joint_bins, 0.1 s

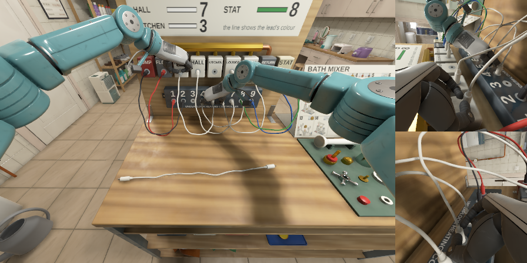R joints 112 18 -102 56 115 -40 -74, 739 -67 111, 62 -5 -78, -1 100 -8, 7, tips 19 31 106, 18 61 108, 6 45 62. L joints 118 19 -90 52 117 -48 -75, 744 66 248, 68 -6 -73, 0 100 -8, 2, tips 20 -34 107, 19 -56 107, 6 -45 63. Torso joints 203. Base. Head 0 41. Camera 196 0 413, 75 0 -66, 0 -100 0

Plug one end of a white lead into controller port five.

129 129 127 131 127 129 130 17 128 129 128 128 128 128 128 128 128 128 128 128 128 128 128 128 0 128 128 128 128 128 128 128 128 128 128 128 128 128 128 128
